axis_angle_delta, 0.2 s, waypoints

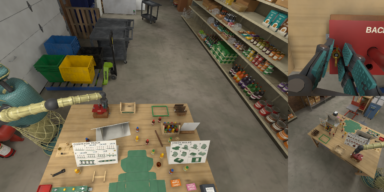R 858 278 165, 0 -1 -100, -100 2 0, 20. Base. Camera 1469 -594 1518, -9 66 -75, 98 20 6

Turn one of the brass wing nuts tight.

position: 0.0 0.0 0.6
base: 0.0 0.0 0.0
